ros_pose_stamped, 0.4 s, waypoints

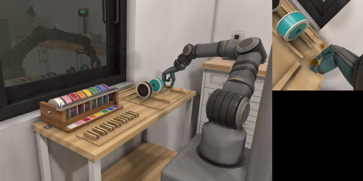R 438 -347 -1, 0 0 -100, 100 0 0, 11, tips 13 22 104, 13 54 105, 5 37 58. Base. Camera -76 667 322, 55 -78 -30, -81 -58 2
pose: {position: {x: 0.4381, y: -0.3465, z: -0.0014}, orientation: {x: -0.706, y: -0.708, z: 0.000, w: 0.001}}
gripper: {position: 0.0111}
thumb: {thumb_x: 0.0130, thumb_y: 0.0218, thumb_z: 0.1042}
index: {index_x: 0.0126, index_y: 0.0543, index_z: 0.1053}
middle: {middle_x: 0.0053, middle_y: 0.0367, middle_z: 0.0583}
base: {forward: 0.0000, left: 0.0000, turn_left: 0.000}

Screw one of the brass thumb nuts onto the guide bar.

pose: {position: {x: 0.4396, y: -0.3378, z: 0.0942}, orientation: {x: -0.691, y: -0.723, z: 0.000, w: 0.001}}
gripper: {position: 0.0000}
thumb: {thumb_x: 0.0145, thumb_y: 0.0333, thumb_z: 0.1013}
index: {index_x: 0.0139, index_y: 0.0432, index_z: 0.1020}
middle: {middle_x: 0.0054, middle_y: 0.0367, middle_z: 0.0548}
base: {forward: -0.0001, left: -0.0001, turn_left: 0.000}
